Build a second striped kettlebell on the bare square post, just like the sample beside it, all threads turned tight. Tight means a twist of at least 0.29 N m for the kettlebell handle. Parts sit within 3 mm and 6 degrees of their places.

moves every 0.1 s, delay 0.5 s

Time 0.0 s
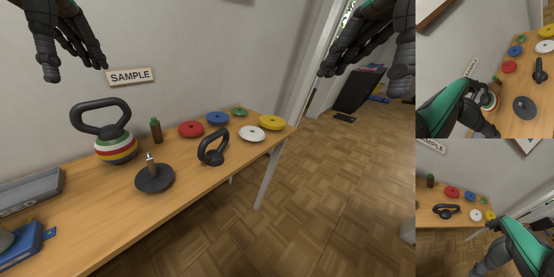C536 R557512306500600500497500600096t515488623i521606624m504606625r487607622l472604602e620512247 L448512318500600500503500400096t515512623i521394624m504394625r487393622l472396602e390508250 E498518

hold
E490503
E466512
E432523
E400534
E379542
E375544
E387539
E414529
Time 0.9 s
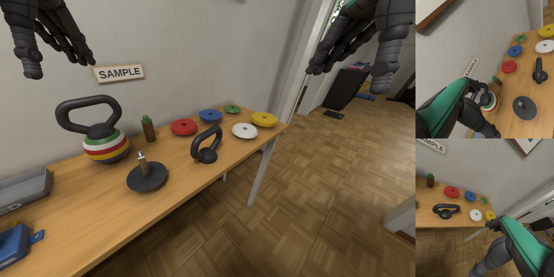C538 R548511312500600500485500599096t515488623i521606624m504606625r487607622l472604602e617511260 L438511311500600500515500401096t515512623i521394624m504394625r487393622l472396602e388507238 E491521

E450517
hold
hold
hold
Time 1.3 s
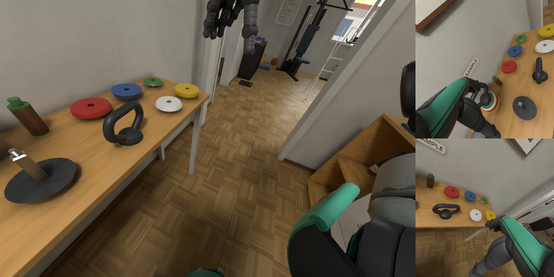C544 R500509325500600500439500580096t515488623i521606624m504606625r487607622l472604602e586508313 L404509271500600500560500420096t515512623i521394624m504394625r487393622l472396602e396505183 E461531

hold
hold
hold
hold
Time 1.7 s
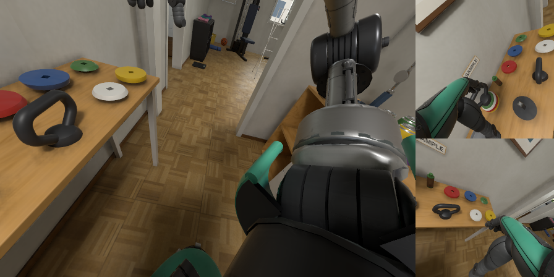C545 R484508324500600500427500568096t515488623i521606624m504606625r487607622l472604602e570507326 L398508254500600500573500432096t515512623i521394624m504394625r487393622l472396602e405504166 E452534

R500501500 L500501500
Re503496499 Le501496497
Re506493498 Le502493495
Re508490497 Le502490493
R501502500e508490497 L500502500e502490493
R500501500e509487496 L500501500e503487492
Re510487496 Le504486491
Re509486496 Le504485491
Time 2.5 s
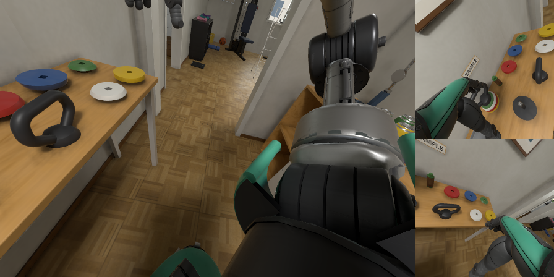C545 R483510324500600500427500568096t515488623i521606624m504606625r487607622l472604602e571508326 L397510255500600500573500432096t515512623i521394624m504394625r487393622l472396602e406504165 E451534

Re509486496 Le504485492
Re509486496 Le503486493
Re508486496 Le503486493
R500500500e508485496 L500500500e504485493
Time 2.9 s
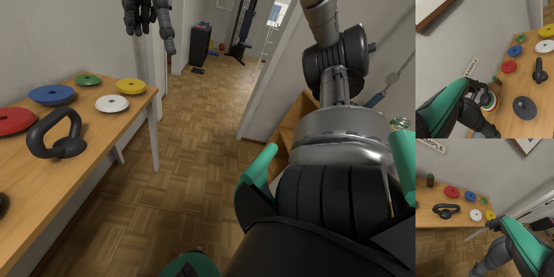C543 R479519327500600500426500567096t515488623i521606624m504606625r487607622l472604602e571511329 L394519257500600500574500432096t515512623i521394624m504394625r487393622l472396602e404508164 E451534

R500500499e507486497 Le503486494
Re507484496 Le503484494
R501499500e507484496 L500499499e504484494
Re505489497 Le503488496
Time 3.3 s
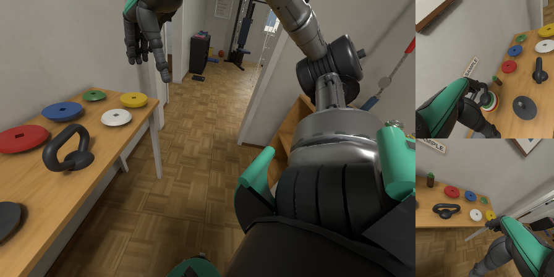C542 R475530331500600500426500567096t515488623i521606624m504606625r487607622l472604602e570516331 L390530260500600500574500433096t515512623i521394624m504394625r487393622l472396602e402512164 E451534

Re503493498 Le502493497
R500499500e502495499 L500499500e501496499
Le500498500
hold
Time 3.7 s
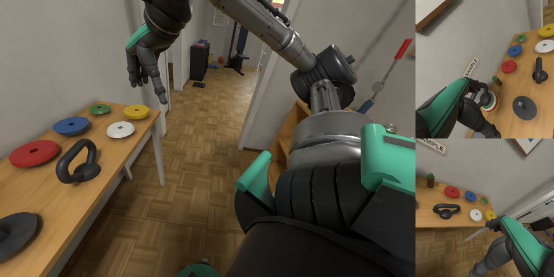C540 R471540334500600500425500567096t515488623i521606624m504606625r487607622l472604602e569519333 L387540263500600500574500433096t515512623i521394624m504394625r487393622l472396602e401516164 E451534

hold
L500499500
hold
hold
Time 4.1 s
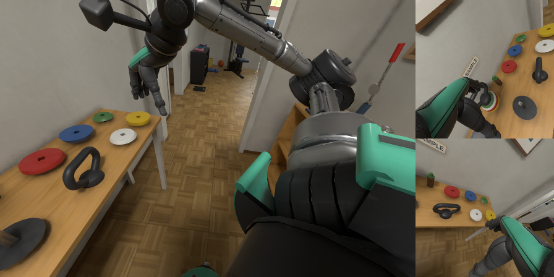C540 R469544335500600500425500567096t515488623i521606624m504606625r487607622l472604602e569521333 L385544264500600500574500433096t515512623i521394624m504394625r487393622l472396602e400518164 E451534

E513502
E539506
E573511
E604515
E624517
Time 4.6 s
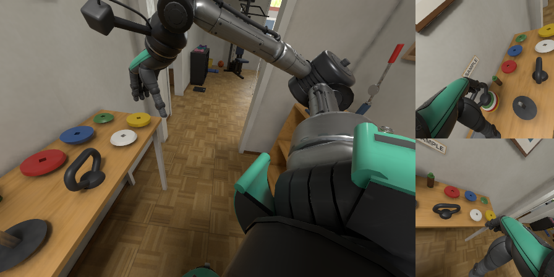C540 R469545335500600500425500567096t515488623i521606624m504606625r487607622l472604602e569522333 L385545264500600500574500433096t515512623i521394624m504394625r487393622l472396602e400518165 E451534

E628518
E615516
E588513
E553508
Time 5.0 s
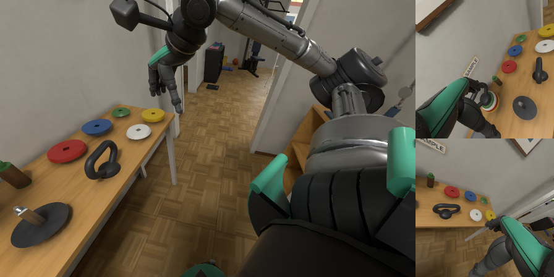C542 R490544339500600500439500580096t515488623i521606624m504606625r487607622l472604602e587521319 L394544286500600500561500420096t515512623i521394624m504394625r487393622l472396602e389517185 E462536

hold
hold
hold
hold
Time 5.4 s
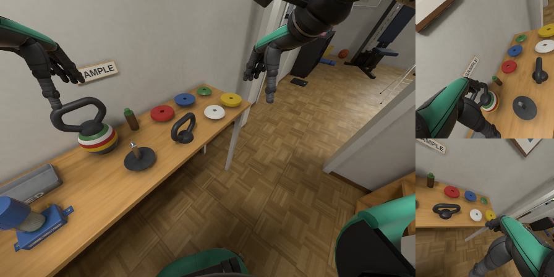C548 R548542331500600500488500599096t515488623i521606624m504606625r487607622l472604602e622519265 L437542333500600500512500401096t515512623i521394624m504394625r487393622l472396602e383515249 E492540

hold
hold
hold
Li499500500m500508500r500503501
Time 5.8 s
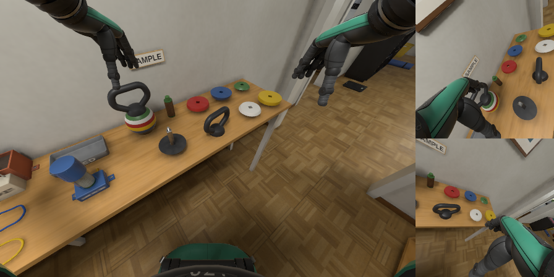C549 R560541325500600500501500600096t515488623i521606624m504606625r487607622l472604602e625518249 L451541341500600500499500400096t515512623i521394624m504394625r487393622l472396602e387515264 E500541

Li497500500m500530494r500525500l501510505
Li495500500m501552474r501555484l504540505
Li495500500m502550454r502558458l507562483
Lm502528458r502536447l506550456
Lr501511464l503522457
Ll500501478
Lr500499497l500500494
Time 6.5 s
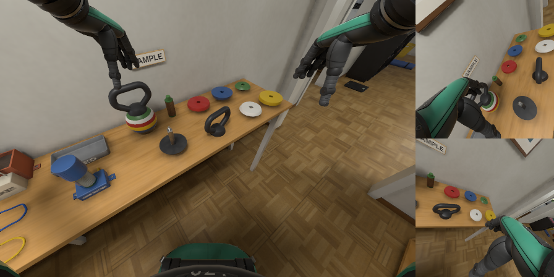C549 R561541325500600500501500600096t515488623i521606624m504606625r487607622l472604602e625518249 L451541341500600500499500400086t515512623i518395624m504428617r488424620l473412609e387515264 E500541

Lr500500498l501500498
Ll501500498
Ll501500498
hold
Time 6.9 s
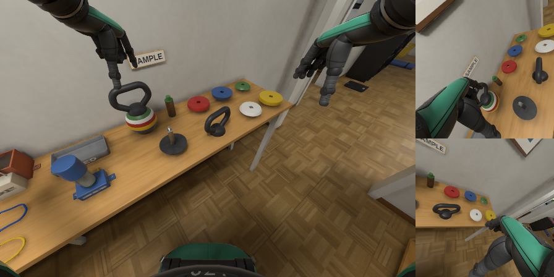C549 R561541325500600500501500600096t515488623i521606624m504606625r487607622l472604602e625518249 L451541341500600500499500400072t515512623i515395624m506456575r490460568l479462564e387515264 E500541

Ll500500499
Ri499500500m500496500
Ri497500500m500476497r500484501l500495502
Ri496500500m501450480r500456492l502471507 Ll500499499
Ri495500500m502446456r502439465l506443491
Rm502468457r503454448l507443463
Rm501489475r502481460l504469453
Rl500494470
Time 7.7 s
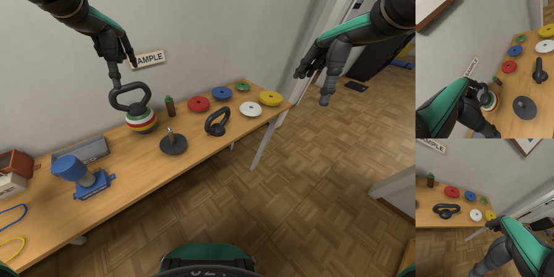C549 R561541325500600500501500600096t515488623i520606624m504603625r487606622l472604602e625518249 L451541341500600500499500400072t515512623i515395624m506456575r490460566l479462561e387515264 E500541

Rm500499495l500501489
Rm500500496r500500495l501501496
hold
Rr500500498
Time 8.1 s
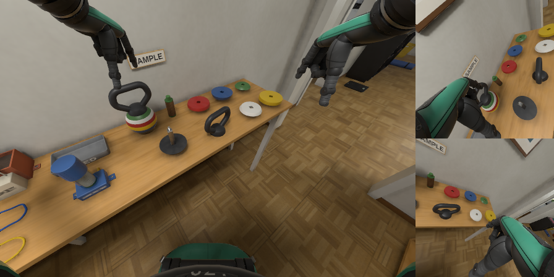C549 R561541325500600500501500600072t515488623i515605624m506545581r490540579l479539581e625518249 L451541341500600500499500400072t515512623i515395624m506456575r490460566l478461560e387515264 E500541

Rr500500499
hold
hold
hold
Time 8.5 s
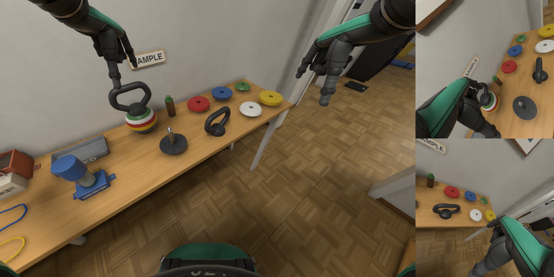C549 R561541325500600500501500600072t515488623i515605624m506544574r490540568l479539560e625518249 L451541341500600500499500400072t515512623i515395624m506456575r490460566l478461560e387515264 E500541

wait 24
R497506505500500501500t500503501i500492502 L506505502500500499500t500497501i500508502
R494512510500500503500t500508502i500486502 L513512506500500497500t500492502i500514502
R490520516500500504500t500511501i500484501 L521520510500501496500t500489501i500516501
R488525520500501505500t500512500i500489500 L527526513500501494500t500488500i500511500
R486529523500501507500t500510500i500491500 L531530515500500493500t500490500i500509500
R485531525501501508500t500511500i500495500 L532532515500500493500t500489500i500505500e512505518
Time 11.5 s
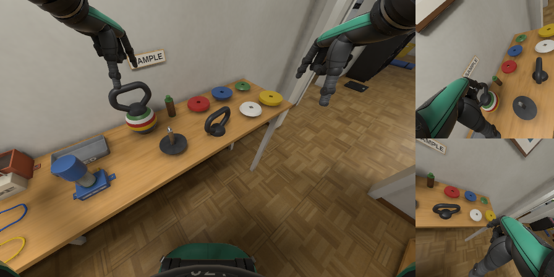C549 R560542326500600500501500600070t515488623i515603624m506544574r490540566l479539559e625518250 L452542341500600500499500400070t515512623i515397624m506456575r490460566l478461560e387515265 E500541

R485533525501501507500t500504500i500496500 L533532516500501493500t500496500i500505500m500500499e515506520
R484533525501501507500t500515499i501485498m500500498r500501498l500500499 L534532516500501492500t500485499i501516498m500500497r500499498l501500498e516508521
R484534526501501508500t500502500i500499500m500499500r500501500l500499500 L534533516500500492500t500498500i500500499m499500500r500499500l501500500
R485533526501501508500t500507500i500496500 L534532516501501492500t500499500i500495500m500500501r500500501
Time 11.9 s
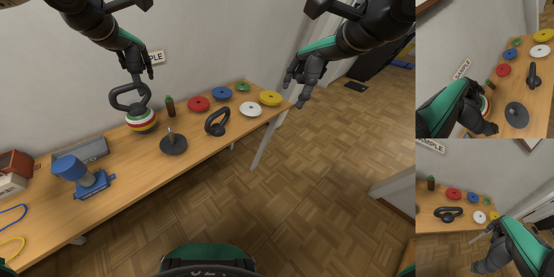C549 R555553334492600500501500600047t515503624i515586626m506544574r490540566l479539559e624520255 L464553346508600500498500400047t515497624i515414626m506456575r490460566l478461560e391517271 E500541

R485533525501501508500t500496500i500508501m500500501r500500501l500500501 L534533515501501493500t500504500l500500501
R485532525501501507500i500505500e488506519 L533532515501500493500
R486530524501501507500 L531530515500500493500
R487526521501501506500 L528527514500501493500
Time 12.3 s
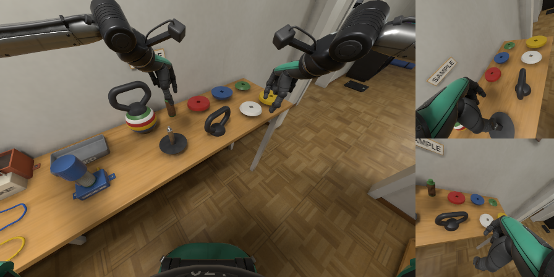C549 R547567345481598500503500600030t515515624i516575625m506544573r490540565l479539559e620522262 L479566353519598499497499400029t515485624i515426625m506456573r490460565l479461559e398520280 E500541

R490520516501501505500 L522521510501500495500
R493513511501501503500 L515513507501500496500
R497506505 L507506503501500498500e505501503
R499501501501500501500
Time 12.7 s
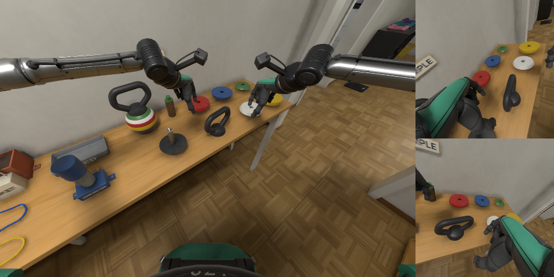C549 R541581356471596501503500600037t515511624i515582625m506543574r490540566l478539560e615526271 L494581360529596498496499400037t515489624i515417625m506456574r490460566l479461560e408527289 E500541

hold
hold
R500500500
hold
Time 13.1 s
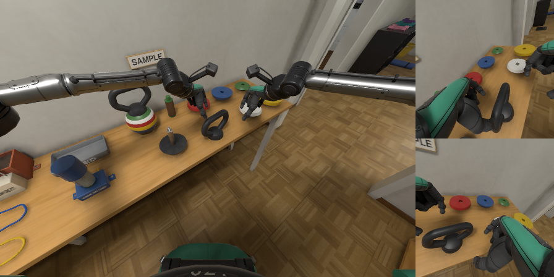C549 R537587361466594501505500600037t515511624i515583625m506544574r490540566l478539560e612529275 L501587363534594498495500400037t515489624i515417625m506456574r490460566l479461560e413531292 E500541

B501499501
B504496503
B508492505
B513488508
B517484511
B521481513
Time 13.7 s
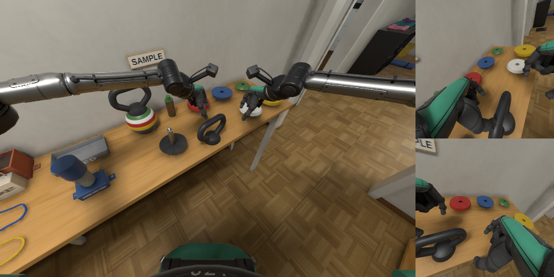C549 R537587361466594502504500600037t515511624i515583625m506544574r490540566l478539560e612529275 L501587363534594499495500400037t515489624i515417625m506456574r490460566l479461560e413531292 E500541

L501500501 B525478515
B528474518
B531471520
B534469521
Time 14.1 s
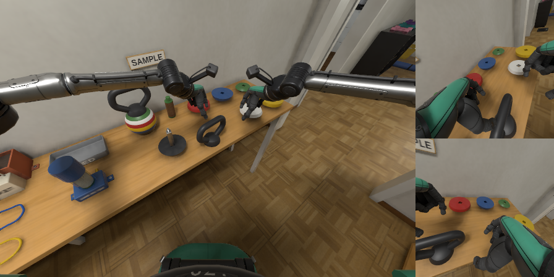C549 R537587361466594502504499600037t515511624i515583625m506544574r490540566l478539560e613529277 L501587363534594499495500400037t515489624i515417625m506456574r490460566l479461560e413531293 E500541

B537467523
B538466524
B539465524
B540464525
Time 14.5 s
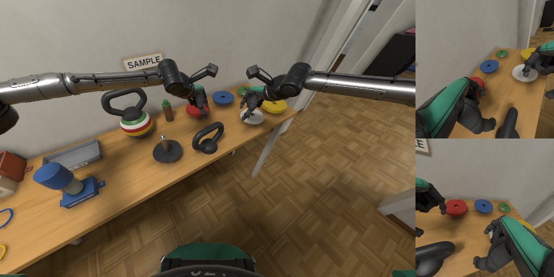C549 R537587361466594502504499600037t515511624i515583625m506544574r490540566l478539560e614529278 L501587363534594499495500400037t515489624i515417625m506456574r490460566l479461560e414531293 E500541

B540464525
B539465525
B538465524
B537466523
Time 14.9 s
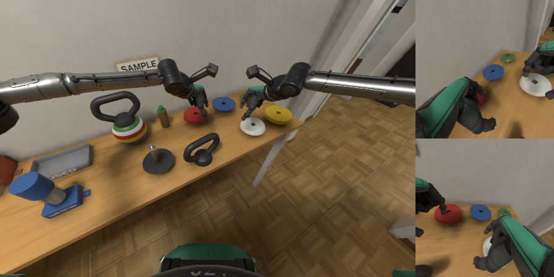C549 R537587361466594502504500600037t515511624i515583625m506544574r490540566l478539560e614529278 L501587363534594499495500400037t515489624i515417625m506456574r490460566l479461560e414531293 E500541

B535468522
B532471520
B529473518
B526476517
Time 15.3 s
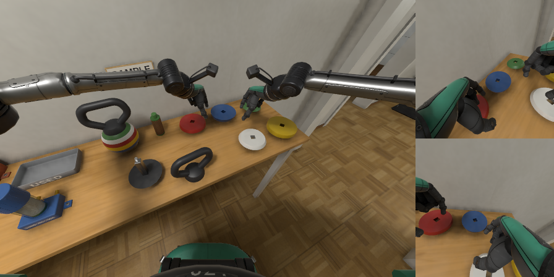C549 R537587361466594502504500600037t515511624i515583625m506544574r490540566l478539560e613529278 L501587363534594499495500400037t515489624i515417625m506456574r490460566l479461560e414531293 E500541

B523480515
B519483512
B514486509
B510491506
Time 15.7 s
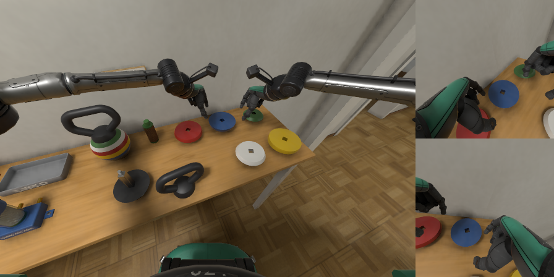C549 R537587361466594502504500600037t515511624i515583625m506544574r490540566l478539560e613529277 L501587363534594498495500400037t515489624i515417625m506456574r490460566l479461560e413531293 E500541

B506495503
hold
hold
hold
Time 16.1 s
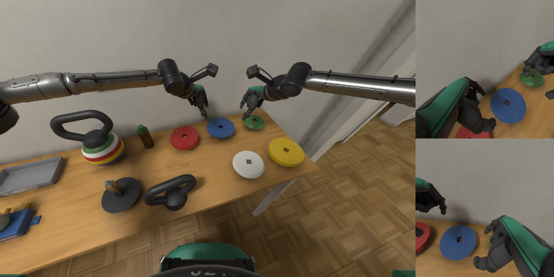C549 R537587361466594502504500600037t515511624i515583625m506544574r490540566l478539560e613529275 L501587363534594498495500400037t515489624i515417625m506456574r490460566l479461560e413531292 E500541

hold
hold
R500507502 L500507502
R500515503 L499515504
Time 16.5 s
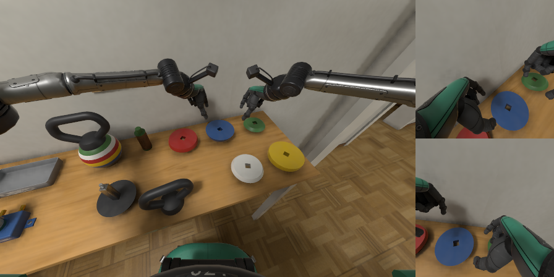C549 R537587361466594502504500600037t515511624i515583625m506544574r490540566l478539560e612529275 L501587363534594499495500400037t515489624i515417625m506456574r490460566l479461560e413531292 E500541

R500526506 L499526506
R500533508 L499534508
R499537509 L500537509e509516504
R500535508 L500535508e509514504
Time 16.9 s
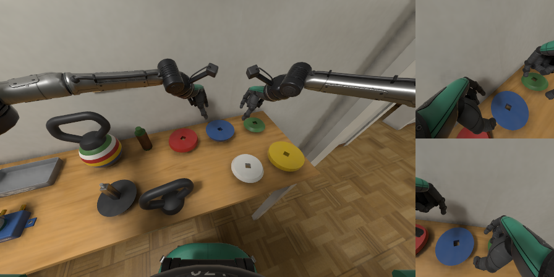C549 R537587361466594502504499600037t515511624i515583625m506544574r490540566l478539560e612529275 L501587363534594499495500400037t515489624i515417625m506456574r490460566l479461560e413531292 E500541

R500527505 L499526506500500500500
R501518503500501500500e494505505 L499518504
R500508502 L499507502
L500502500
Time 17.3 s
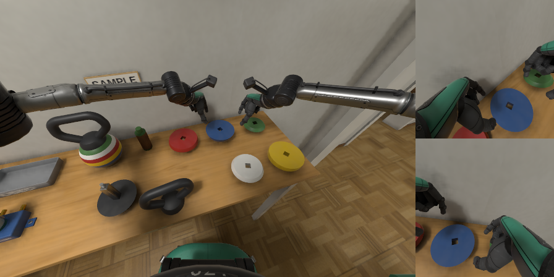C549 R537600364466594502504500600037t515511624i515583625m506544574r490540566l478539560e609535278 L501600366534594498495500400037t515489624i515417625m506456574r490460566l479461560e416538294 E500541

hold
hold
hold
R500499500
